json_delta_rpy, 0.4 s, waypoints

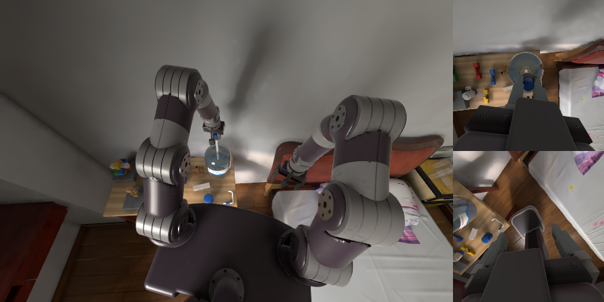R 357 -191 1087, 0 0 -100, -32 -95 0, 94. L 523 180 1129, 29 1 -96, 0 -100 -1, 22. Base. Camera 12 15 1795, 53 12 -84, 21 -98 0

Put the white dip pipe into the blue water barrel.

{"right": {"position": {"x": -0.4, "y": 0.0, "z": 0.0}}, "left": {"position": {"x": -1.9, "y": 0.2, "z": -75.3}, "rotation": {"roll": 0.0, "pitch": -0.2, "yaw": 0.0}, "grip": 0.15}, "base": {"forward": 0.1, "left": 0.1, "turn_left": 0.0}}
